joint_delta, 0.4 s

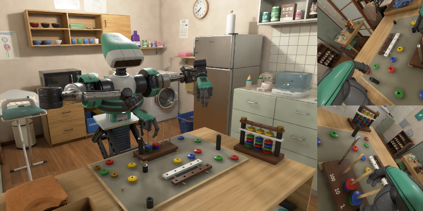R joints 111 53 -98 133 63 -63 53, 435 -57 126, 6 -4 -100, 83 55 3, 49, tips 15 15 124, 24 78 125, 6 79 126, -10 40 60, -22 40 54. L joints 113 80 -80 117 97 -73 10, 473 267 243, 0 0 -100, -87 49 0, 96, tips 15 12 123, 24 -105 124, 6 -106 125, -10 -40 67, -21 -39 59. Torso joints 207. Base. Camera 1298 -607 557, -78 56 -27, 59 81 -2

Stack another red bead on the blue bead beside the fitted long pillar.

R569550591494660437417501t500499500i500500500m500500500r500500504l500499504 L499500499501499501501500t500500500i499500500l500500500 B500500500
